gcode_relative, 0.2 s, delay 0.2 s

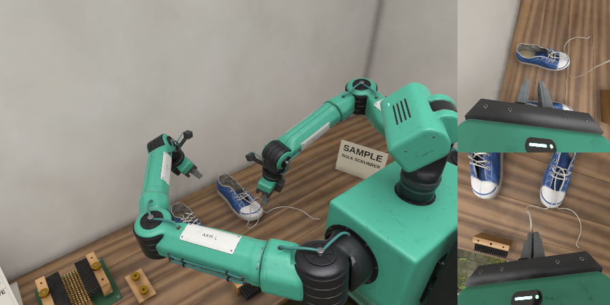R 499 30 187, 14 7 -99, 43 -90 0, 2. L 745 152 210, 0 -58 -82, -100 2 -1, 18. Base. Camera -200 650 1073, 67 -46 -59, -58 -81 -3

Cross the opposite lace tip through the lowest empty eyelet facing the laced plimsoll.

T1 G91 G1 X-3.7 Y-17.9 Z-19.3 A-0.6 B1.3 C-7.9 S0.0
T2 G91 G1 X0.0 Y0.0 Z0.0 A0.0 B0.0 C0.0 S21.0
